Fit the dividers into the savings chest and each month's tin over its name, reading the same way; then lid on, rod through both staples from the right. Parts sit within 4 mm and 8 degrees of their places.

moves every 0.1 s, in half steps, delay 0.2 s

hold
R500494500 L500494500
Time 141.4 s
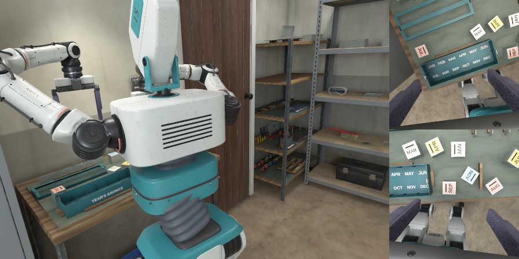C517 R448579524500600500583500556128e516524554 L389558491500600500583500556128e369502419

R500482500e500482500 L500482500e500482500
R500470500e500468500 L500470500e498468499
R500468500e500466500 L500470500e498466499
R500480500e500478500 L500480500e500478500
hold
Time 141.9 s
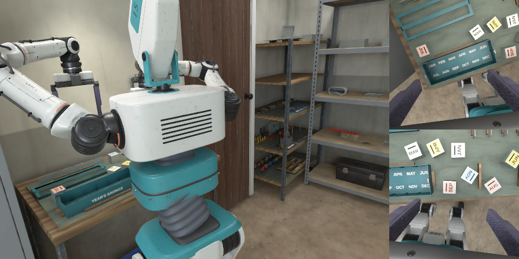C517 R448573523500600500583500556128e516519554 L389552491500600500583500556128e369497419

hold
hold
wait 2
L498500499
L495500497500498500500
L488498493501496503500
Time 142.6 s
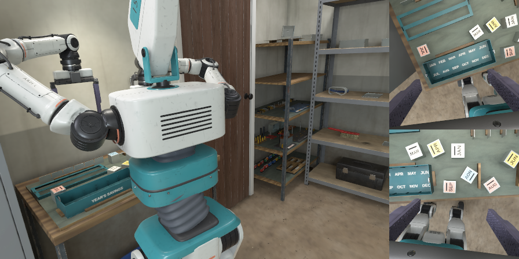C517 R448572524500600500583500556128e516518554 L389551491500600500583500556128e369496419

L483496490501494503500e503494486
L477494487500494504500e505492480
L470492483501492505500e505492475
L466492478503490506500e506494469
L462492474503488506500e506494465
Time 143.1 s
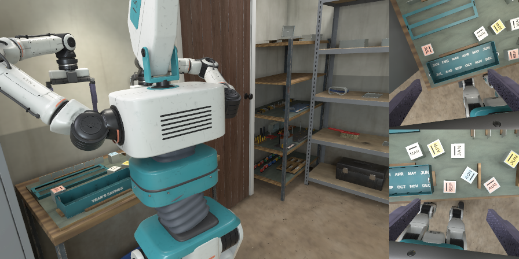C517 R448572524500600500583500556128e516518554 L384550488497600501580502561128e370495415

L458490469501486505500e508494461
L454488464501484505500e508496458
L452490459503482506500e509498452
L451492453503482506500e511500449
L451492449504482505500e512504447
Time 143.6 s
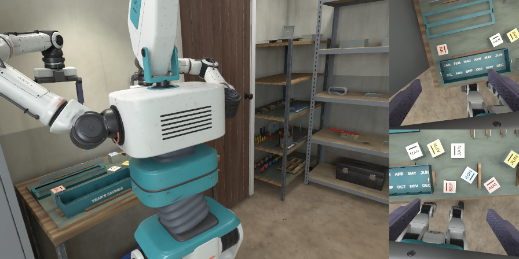C517 R448572524500600500583500556128e516518554 L373548480492600502571504570128e372494403

L452494447502482504500e510508446
L454498444503480502500e511512444
L455504442504480500500e510516441
L460508441505482499500e510522441
L465514441505482499500e509528443
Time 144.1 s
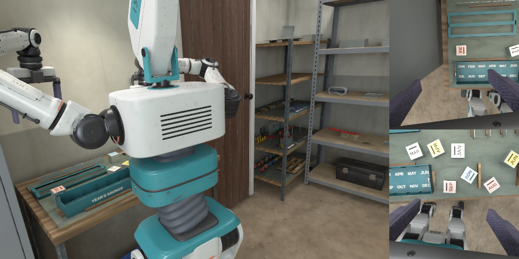C517 R448572524500600500583500556128e516518554 L360547465488599505557502582128e374497387

L468520443505482496500e508534445
L472528440504484493500e506538448
L469546425501482489500e501552445
R489496482 L466560414506482485500e495570444
R489496487 L488504484504500498500 B500500500
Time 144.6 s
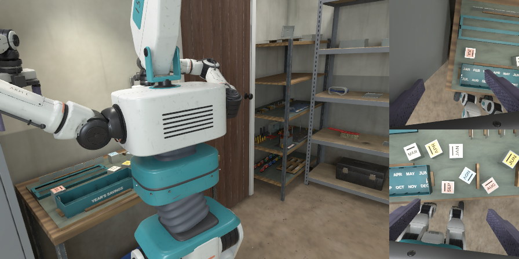C517 R450573526499600499583501556128e517518554 L354549455489599510547496588105e377503375

L493504489501500498503
hold
hold
L480504475
hold
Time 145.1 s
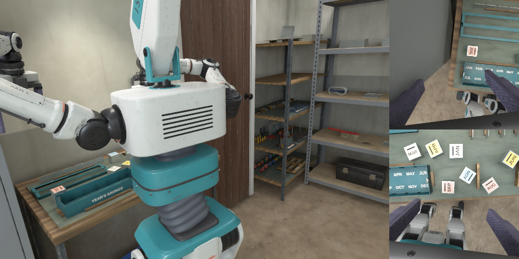C517 R449573525499600500583501556128e517518554 L355550456489599508549499587114e378500377

B497500502
B486500509
B470499520
L495502469504494498500 B456498530
L499498481504500500500
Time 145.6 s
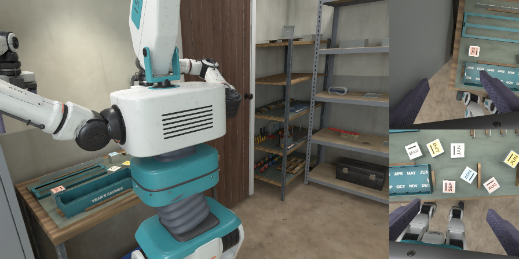C517 R449573522500600499582501557128e517518550 L356550452488599507549499587097e383498372

L495502525505504499493
hold
L503496511
hold
hold
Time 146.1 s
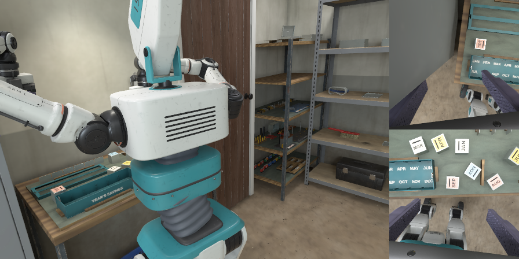C517 R450572519500600500582500558128e516518551 L357550447488599506548501588101e382499372

hold
hold
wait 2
L499500502500500500500
hold
hold
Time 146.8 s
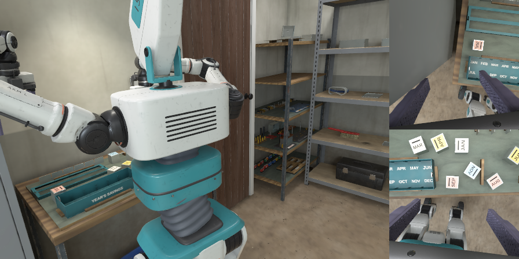C517 R450572519500600500582500558128e517518551 L357550447489599506548500588095e382499372

hold
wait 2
B499500496
B495500486
B491500475
B488500464
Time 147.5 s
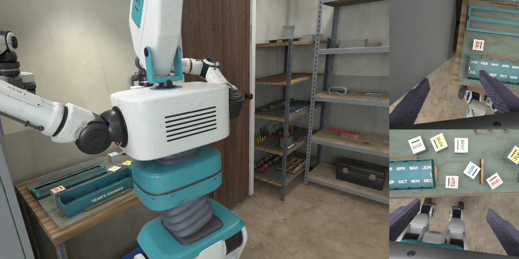C517 R453572518500600500583500556128e519518549 L358550449489599506550500587096e382499373

L501500505 B485501454
R502500501 B481501445
L501500498 B478501437
B477501431
R503500499 L502500501 B475502427
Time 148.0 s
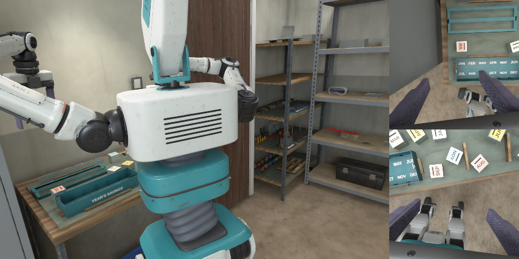C517 R476572516500600500593500537128e545518534 L369550468490599509567500574095e377499387

B474502425
B474502423
B475502424
B475502426
B476502430
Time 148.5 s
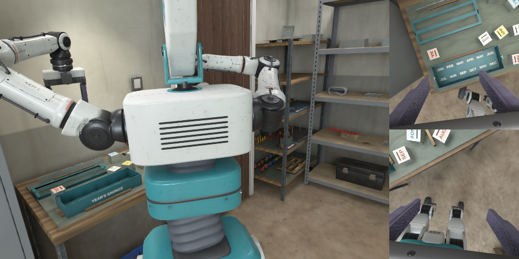C517 R507572504500600500600500509128e578518501 L391550489493599511586500552095e374498409

B478501436
B481501444
R499500502 B484501452
B487501461
R497500501 L497500501 B491500472
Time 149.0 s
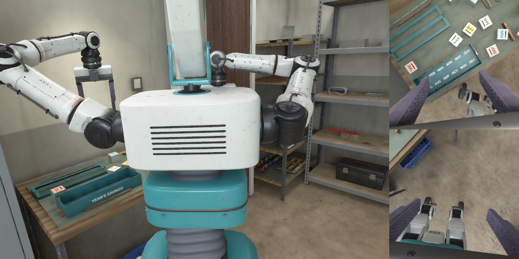C517 R525572490500600500599500489128e596518469 L409550499495599512594500533095e377498426

L498500499 B495500483
L498500499 B499500493
R498500503 L497502501 B504500493
B510500483
R502502501 B518499470
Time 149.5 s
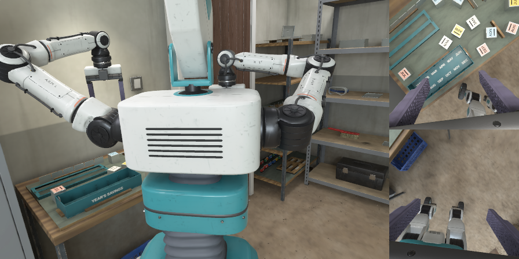C517 R530572486500600500598500482128e600518460 L415550502496599513596500527095e378499431

B525499459
R503502502 L504500505 B530499449
B535498441
L502500501 B539497434
B542497428
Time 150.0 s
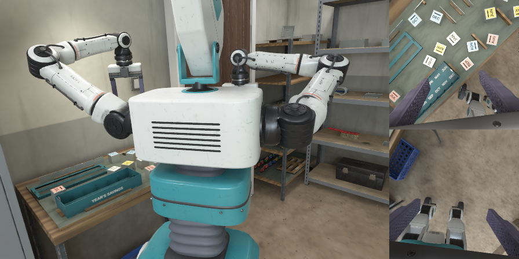C517 R548572493500600500594500466128e613518456 L437550528499599513599500510095e389499465

R504500500 B544497425
B545497424
B544497425
B543497427
B541497431
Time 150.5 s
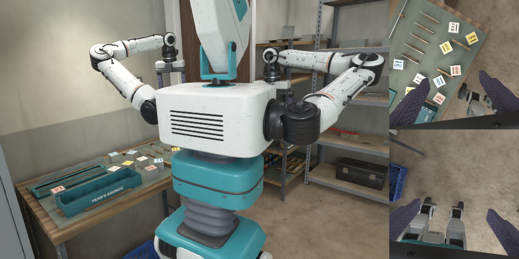C517 R584572498500600500579500438128e632518444 L489550566503599513598500479095e420499516

B537498437
R498500499 B532498444
B527498454
B521499464
B515500475
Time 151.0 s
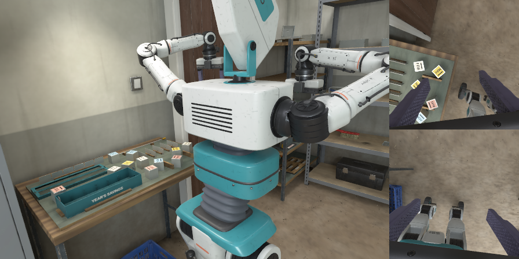C517 R607572494500600500565500424128e645518430 L528550581505599512592500460095e455498549

R497500501 L496500500 B508500487
R496498502 L494500499 B502500498
R497498501 B501500508
B504500516
B508500523
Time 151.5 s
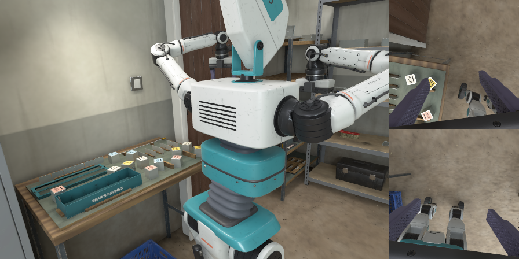C517 R612572494500600500562500421128e647518429 L536550583506599512590500456095e462499554

B510501530
L499500502 B512501538
R497500501 B514501545
B516500551
B517501557
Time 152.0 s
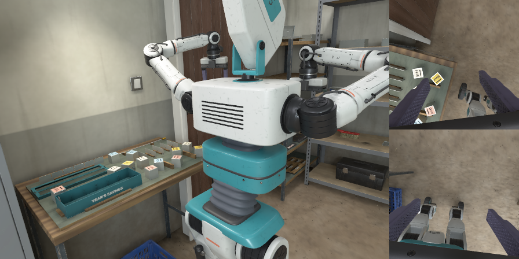C517 R609572510500600500573500431128e653518448 L521550587504599513595500470095e453499549

L500500500 B519501562
B520501567
R499500502 B522501572
B523502575
R499500502 L498500499 B524502578
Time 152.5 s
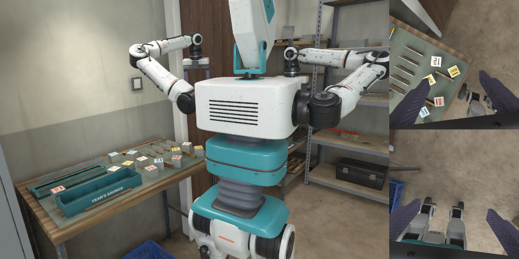C517 R599572537500600500588500452128e658518486 L495550588501599513600500495095e439499535

B524502580
B524502581
L500500500 B524502581
B525502581
B525502581
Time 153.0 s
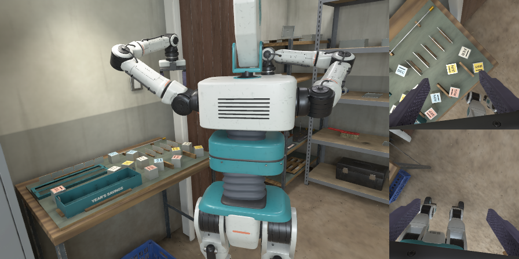C517 R579572564500600500598500481128e650518533 L463550581497599513597500526095e427499513

B524502579
B522501576
B521501573
B521501569
B520501564
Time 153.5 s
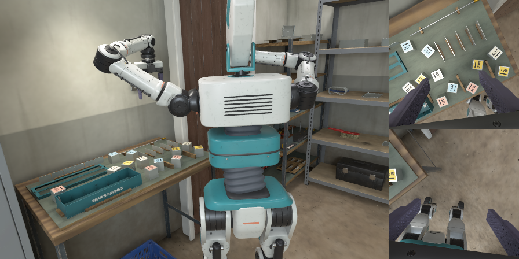C517 R552572582500600500599500511128e629518574 L437550565493599511585500553095e422499489

B518501559
B516501553
B514501547
L502500501 B512501540
B510500533
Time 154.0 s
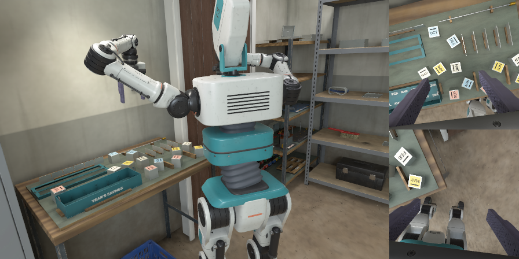C517 R532572590500600500596500530128e606518600 L423550551491599510573500568095e423499471

R503500499 B508500526
B506500518
L501500503 B503500510
hold
hold
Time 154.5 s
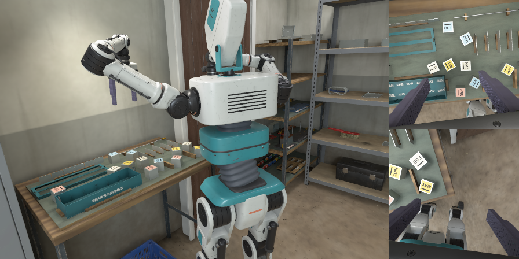C517 R523572593500600500592500538128e596518609 L417550544490599509567500575095e425499465

hold
L498500499
L495502497
L488502493503502499500
L480502491504502498500e499510486
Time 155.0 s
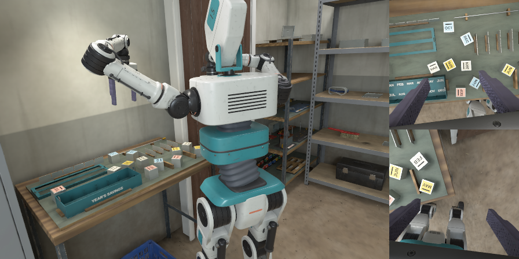C517 R523572593500600500593500538128e596518609 L416550544490599509567500574095e424499465

R498500499 L474504485504502498500e501510482
L470504483504504498500e498516478
L465508480505506496500e495524476
L460514477505506496500e494530474
L458518476506508497500e493534473
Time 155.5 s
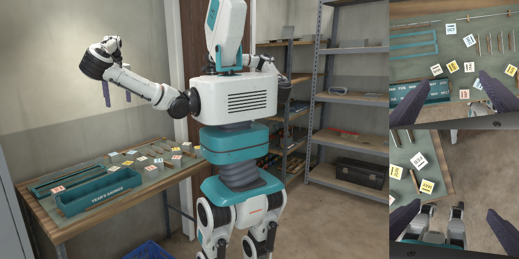C517 R523572593500600500593500538128e596518609 L408552539494599514570494571095e423504459

L458524476506510497500e493538473
L457530475507512495500e491542476
L458536476506516494500
L462542478506518494500
L467550486506520494500e486552488
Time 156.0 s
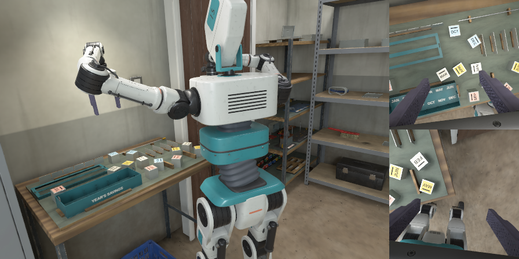C517 R523572592500600500593500538128e596518609 L397560533502598521577485562095e421516452

L470556492506524497500e484554496
L474560497506528497500e483554502
L479560504504532498500e481554510
L486562513504536498500e478552518
L491562520504538500500e480546523
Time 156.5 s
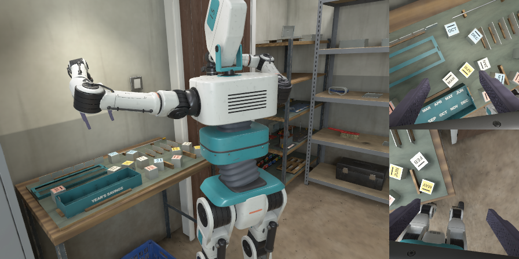C517 R523572592500600500593500538128e596518609 L390574532511596525589479541095e416531451

L493558524503538502500e480542528
L496554528502540504500e478536534
L497548533501544505500e478526538
L497544533501544507500e481520542
L496536532500542509500
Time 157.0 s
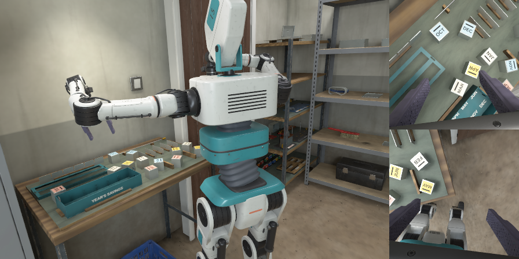C517 R523572592500600500593500538128e596518609 L388589539520596522598479503095e411541460

L496530532499542511500
L493522528498542512500e489500540
L490516526497540514500e491488536
L486508524497536514500e494486535
L483504518496534516500e497488530
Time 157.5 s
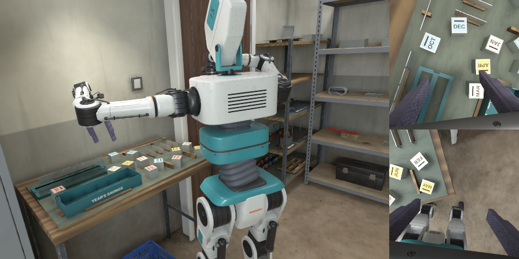C517 R523572592500600500592500538128e596517609 L386597548516598512591490461095e407543471

L480500514494530515500e499484527
L481496512495528513500e498484524
L482494508495524513500e498482524
L481492505494520510500e500482516
L484490504495516509500e499484518
